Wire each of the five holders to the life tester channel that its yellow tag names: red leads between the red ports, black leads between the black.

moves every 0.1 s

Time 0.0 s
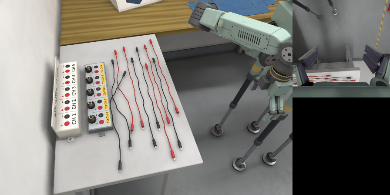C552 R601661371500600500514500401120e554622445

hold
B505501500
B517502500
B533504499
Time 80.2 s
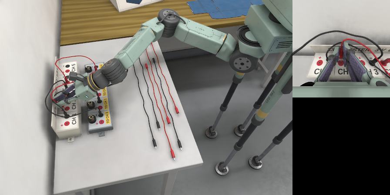C552 R419668377414547481478500598010e521642464

R501503500
R502506500499501500500
R502507501
R502506500
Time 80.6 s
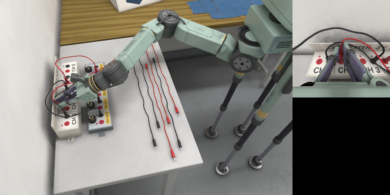C552 R420670377414547481479501598010e521643465

R502505500
hold
R503503500
R505502500
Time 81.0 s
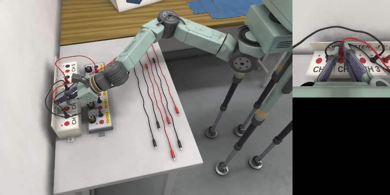C552 R420670377413546481479501598010e521644465

R507502500
R508501500
R508501500
R507501500500499498495
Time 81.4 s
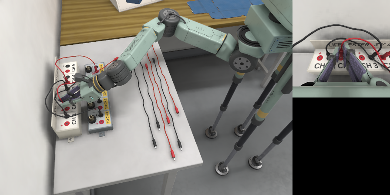C552 R423670378413546481479500598010e522643467

R504502499
R501504499500500499500
hold
hold
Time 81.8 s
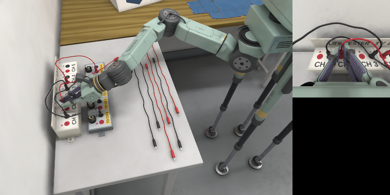C552 R423671378414547481479500598010e522643467

hold
R500505499
R500509499
R500512499
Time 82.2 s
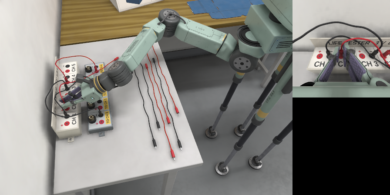C552 R423672378413546481479500598010e522644467

R500514499
hold
hold
hold
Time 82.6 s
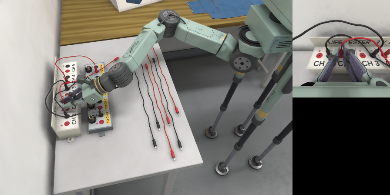C552 R424672378413545481479500598010e522645468

R500506499
R500502499500500498510
R500501499500500498507
hold
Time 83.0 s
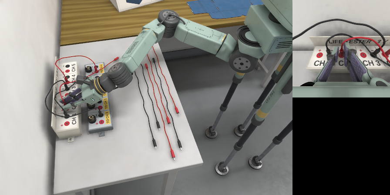C552 R424673377414547481479500598017e522645467

hold
R500499500
R502497501
R505494502500499499503
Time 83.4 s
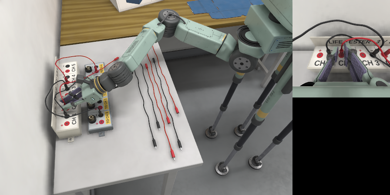C552 R424672378414547481479501598017e522644467

R509488507501497498500
R513483514501495496500
R516480525502492492500
R518481536503488489500
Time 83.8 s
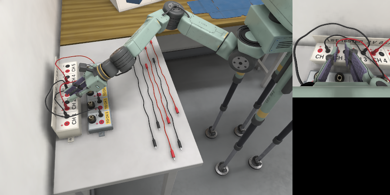C552 R430665385420555475470500595020e526639475

R520483545505485487500
R520487550506485486500
R521491553506485486500
R522494556506485487500
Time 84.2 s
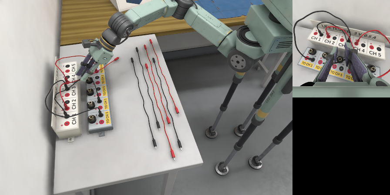C552 R439660407439571465450500587020e537636489

R522498556507485488500
R522501555508485489500
R522505556508486489500
R522509555508486490500
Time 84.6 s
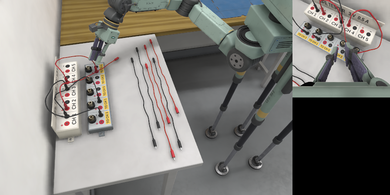C552 R448660430457582462434500575020e545638499

R522513553509486490500
R521518552511486490500
R519525549512485490500
R517530544511485490500
